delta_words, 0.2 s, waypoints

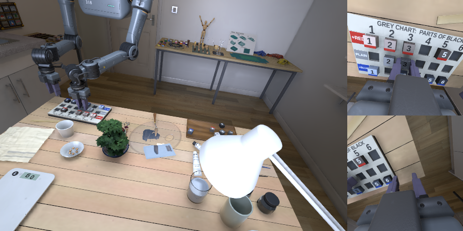R -630 544 840, 0 100 -1, -94 0 34, 37. L -446 580 772, 0 100 0, -99 0 14, 24. Base. Camera 616, 8 59 80, 99 -13 0

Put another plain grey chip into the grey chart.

R right 0 tipaway 0 L up 1 tipaway 0 open 8 B500500500
